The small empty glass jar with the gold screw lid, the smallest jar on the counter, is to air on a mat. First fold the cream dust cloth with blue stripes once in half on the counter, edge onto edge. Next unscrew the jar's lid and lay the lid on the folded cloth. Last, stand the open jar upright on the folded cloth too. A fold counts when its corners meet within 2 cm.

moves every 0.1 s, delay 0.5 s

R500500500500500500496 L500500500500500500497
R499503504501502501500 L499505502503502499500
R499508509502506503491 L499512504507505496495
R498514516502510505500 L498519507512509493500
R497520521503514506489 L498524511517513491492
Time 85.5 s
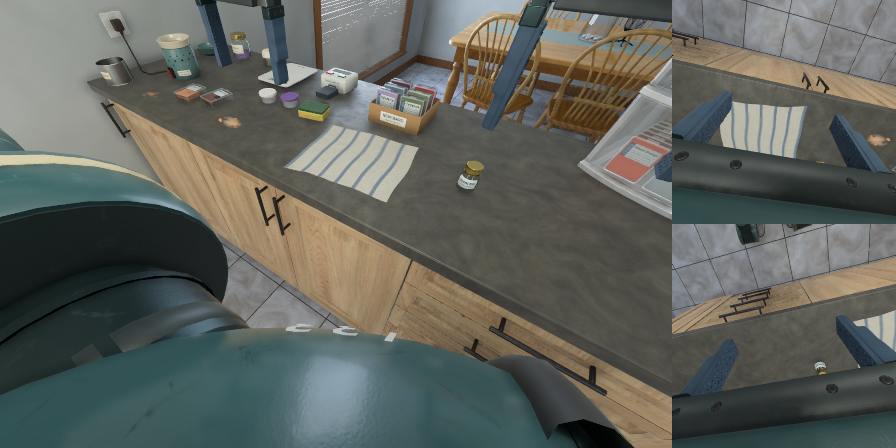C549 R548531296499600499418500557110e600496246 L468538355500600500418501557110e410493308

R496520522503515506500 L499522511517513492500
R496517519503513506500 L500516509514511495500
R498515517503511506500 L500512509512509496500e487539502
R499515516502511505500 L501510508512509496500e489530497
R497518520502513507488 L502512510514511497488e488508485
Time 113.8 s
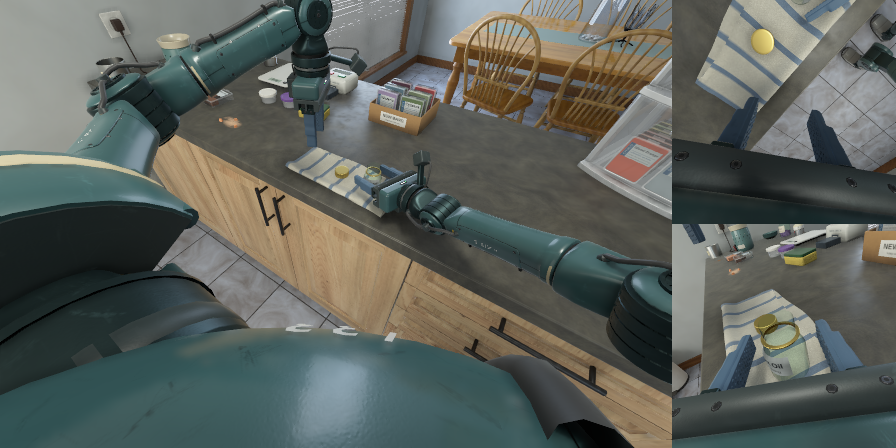C549 R521603378446521582584501555068e579559271 L490579379500600500482500402056e429545339

R518472473e522514471
R513475478e517505479
R509480485e512500487
R505486491e509498492
R502493496e504499497
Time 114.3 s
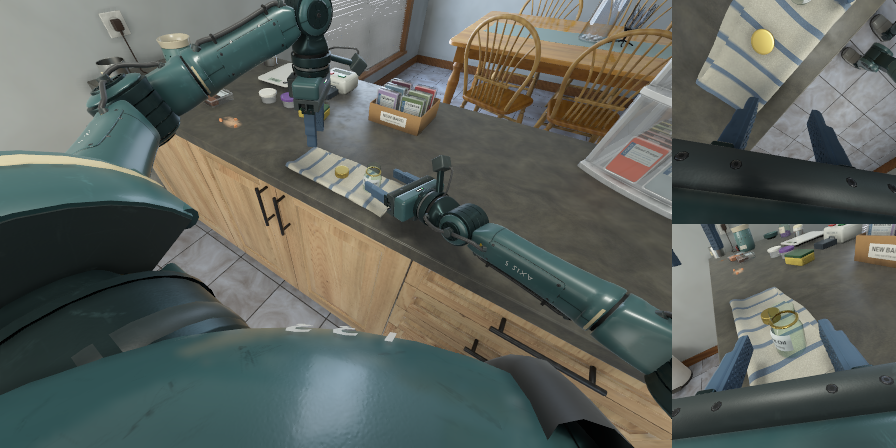C549 R526599368446522581584501555074e593573257 L490579379500600500482500402056e429545339

Re502499499
hold
hold
R500500500
hold
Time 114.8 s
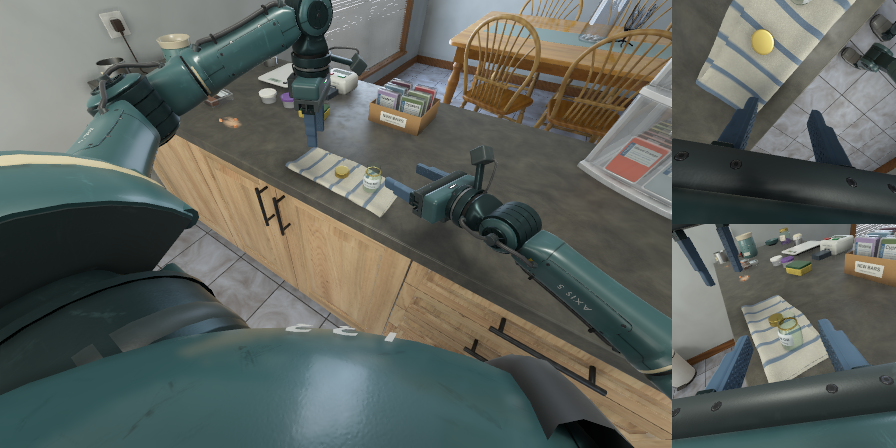C549 R535585356447522582584501555074e602577247 L490579379500600500482500402056e429545339

hold
hold
hold
hold
hold
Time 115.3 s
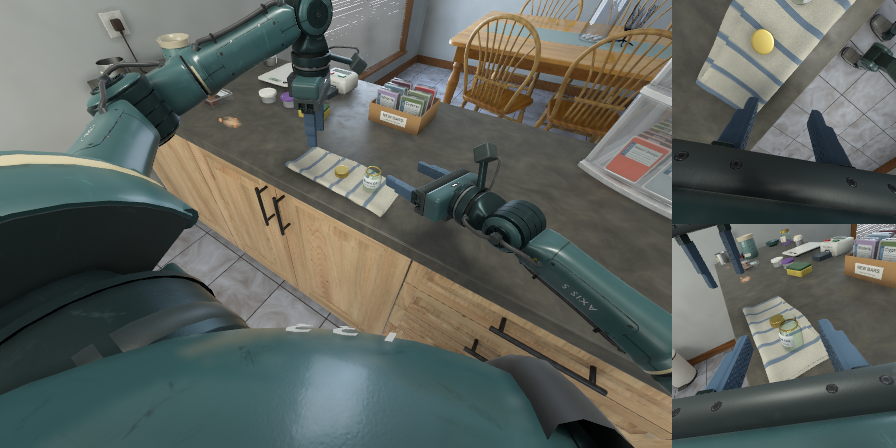C549 R535585355446522582584501555074e603576247 L490578379500600500482500402056e429545339

hold
hold
hold
hold
hold
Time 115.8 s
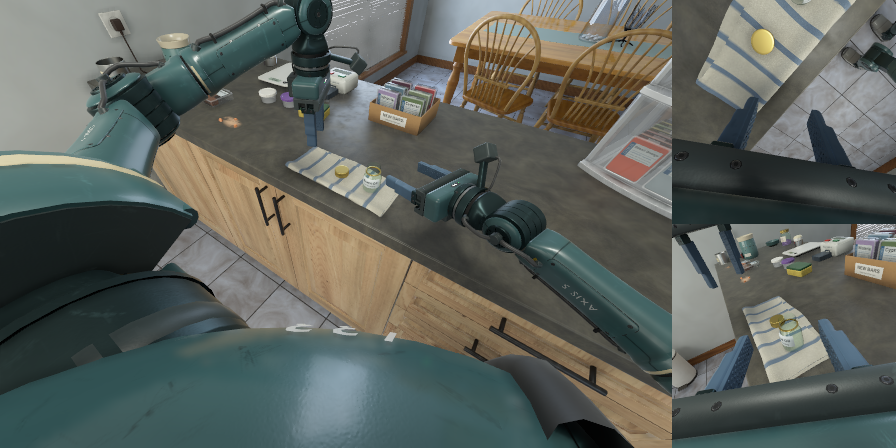C549 R535585355446522582584501555074e603576247 L490578379500600500482500402056e429545339

done
